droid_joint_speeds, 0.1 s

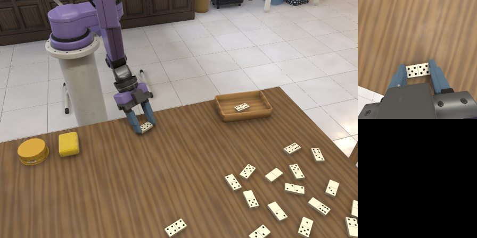R joints -55 106 64 144 -19 -54 -19, 281 -51 25, 45 -14 -88, -29 -96 0, 47. Camera 713 -635 675, -35 66 -66, 89 46 -1

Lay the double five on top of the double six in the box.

[-0.45, -0.56, -0.53, 0.05, 0.58, 0.32, 0.79, 0.61]
